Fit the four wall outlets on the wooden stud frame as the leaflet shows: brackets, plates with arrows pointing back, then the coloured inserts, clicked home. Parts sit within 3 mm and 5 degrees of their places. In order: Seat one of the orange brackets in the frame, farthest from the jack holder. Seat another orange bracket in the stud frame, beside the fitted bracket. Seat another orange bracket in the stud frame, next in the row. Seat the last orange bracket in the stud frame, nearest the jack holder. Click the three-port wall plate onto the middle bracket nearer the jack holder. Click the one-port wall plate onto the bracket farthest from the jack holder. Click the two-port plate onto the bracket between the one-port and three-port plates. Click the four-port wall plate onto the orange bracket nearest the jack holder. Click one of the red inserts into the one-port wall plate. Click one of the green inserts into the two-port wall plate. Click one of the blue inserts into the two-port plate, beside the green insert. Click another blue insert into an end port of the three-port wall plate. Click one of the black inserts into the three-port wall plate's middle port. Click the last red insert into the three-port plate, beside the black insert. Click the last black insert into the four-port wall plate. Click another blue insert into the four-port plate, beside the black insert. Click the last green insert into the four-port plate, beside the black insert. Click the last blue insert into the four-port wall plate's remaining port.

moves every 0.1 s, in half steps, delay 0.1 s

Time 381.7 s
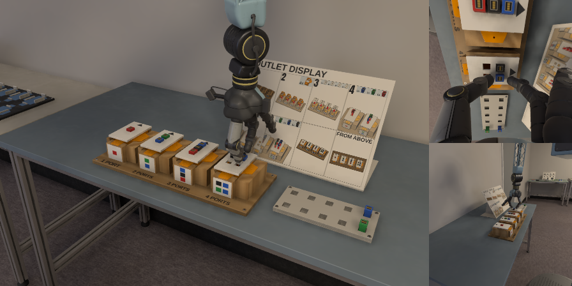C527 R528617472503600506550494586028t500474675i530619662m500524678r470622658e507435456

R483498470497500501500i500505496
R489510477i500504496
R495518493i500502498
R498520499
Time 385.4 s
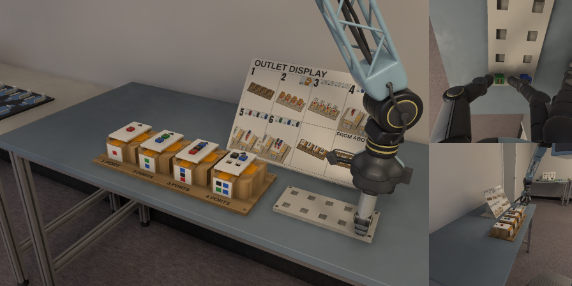C527 R593634422503600505550495586029t500473675i530625656m500525679r470625657e517476412

Rt500502500m500495499
Rt500504500m500494499
Rm500494500
Rt500504500m500496500
Rt500504500
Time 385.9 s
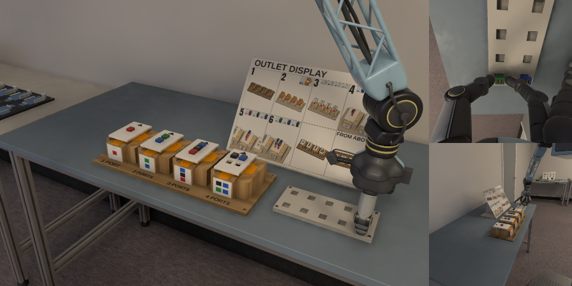C527 R593634422503600505550495586020t500476675i530625656m500519678r470625657e517476412

hold
Rt500501499i500498501m500494498r500499501
Rt500504498i500494505m500489496r500495504
Rt500508497i500493506m500484494r500493506
Ri500492506m500487495r500492506
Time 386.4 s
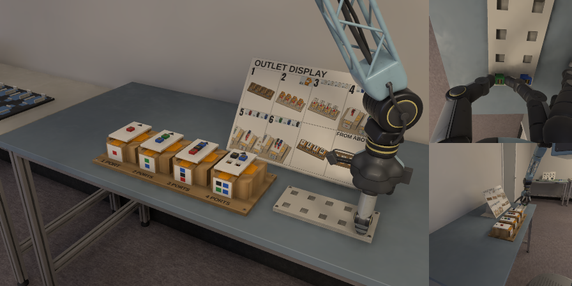C527 R593634422503600505550495586016t500478675i530621660m500517678r470621660e517476412

R498498499t500509497i500492506m500487495r500492506
R500492500i500492506r500492506
R500480500i500492505r500492505
R497464501i500492505r500492505
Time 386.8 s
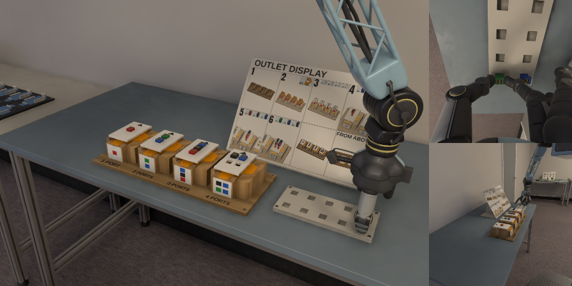C527 R593633422503600505550495586015t500478675i530612667m500516677r470612667e518475412

R488448506i500492505r500492505
R475436515i500492505r500492505
R454438531i500492504r500492504
R428448548i500493503
